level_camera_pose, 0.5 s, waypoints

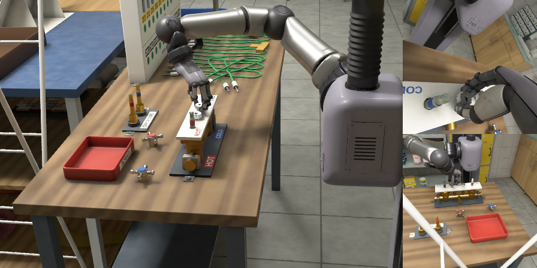R -37 582 1343, 0 100 0, 56 0 -83, 19, tips 12 24 104, 20 55 105, 5 56 104, -8 36 47. Base. Camera 1495, -3 44 90, 100 6 0
R491645586500600500556500417019t500500500i500500500m500500500r500500500 B500500500

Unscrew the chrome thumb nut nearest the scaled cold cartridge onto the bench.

R491645585500600500539500408027t500495500i500505500m500503500
